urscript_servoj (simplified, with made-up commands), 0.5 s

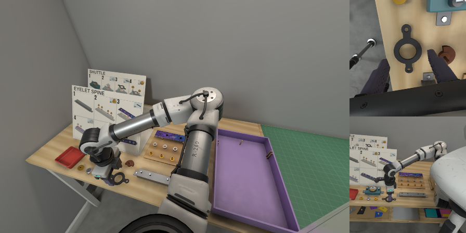R joints 45 105 -97 132 -84 75 21, 577 123 45, 1 0 -100, 90 -43 1, 66. Torso joints 590. Base. Camera 250 -28 591, 71 -25 -65, -33 -94 0
servoj([0.7798, 1.8362, -1.6985, 2.3055, -1.4657, 1.3034, 0.3644])
rq_move(102)
set_torso([0.590])
set_base([0.000, 0.000, 0.0000])

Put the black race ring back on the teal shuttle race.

servoj([0.7709, 1.8349, -1.7226, 2.3032, -1.4807, 1.2894, 0.5388])
set_base([0.000, 0.000, -0.0001])
